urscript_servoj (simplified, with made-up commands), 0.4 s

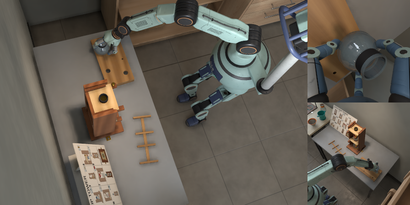R joints 27 55 77 29 16 4, 623 -305 89, 44 -13 -89, 48 -80 35, 82, tips 0 -50 146, 41 24 146, -43 24 146. Torso joints 280. Base. Camera 916 597 1945, -23 -26 -94, -93 33 14
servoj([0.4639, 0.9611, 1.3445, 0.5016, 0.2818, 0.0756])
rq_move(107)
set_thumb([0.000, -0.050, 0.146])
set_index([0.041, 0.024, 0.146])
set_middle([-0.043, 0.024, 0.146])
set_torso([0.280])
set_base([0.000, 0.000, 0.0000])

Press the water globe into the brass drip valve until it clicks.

servoj([0.4635, 0.9113, 1.3600, 0.4518, 0.3138, 0.1285])
rq_move(134)
set_thumb([0.000, -0.018, 0.138])
set_index([-0.004, -0.002, 0.124])
set_middle([0.003, -0.002, 0.125])
